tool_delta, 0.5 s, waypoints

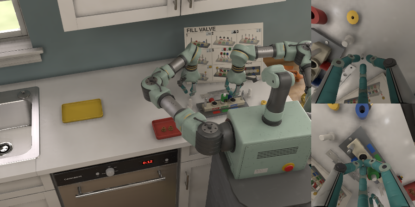R 361 1225 1355, 0 100 0, -81 0 -59, 3, tips 0 -9 146, 9 5 146, -8 4 146. L 151 1258 1412, 0 100 -1, -99 0 17, 17, tips 0 17 147, 14 -8 147, -14 -8 146. Base. Camera 1312, -1 69 73, 100 2 0

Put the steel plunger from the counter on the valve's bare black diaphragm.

R500500500500500500497t499508496i490494494m511493494 L499498500500500500501i500500500m500500501 B500500500
